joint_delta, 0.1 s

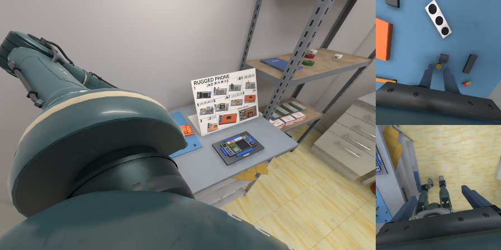R joints 121 41 -89 120 -59 97 -100, 328 -130 370, 0 0 -100, 0 -100 0, 110. L joints 55 115 -109 96 105 -39 -127, 113 628 29, 0 0 -100, -99 14 0, 26. Torso joints 480. Base. Head 58 43. Camera 73 71 563, 39 62 -68, 85 -53 0

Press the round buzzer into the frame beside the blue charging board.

L501491491494501509500500 B500500500
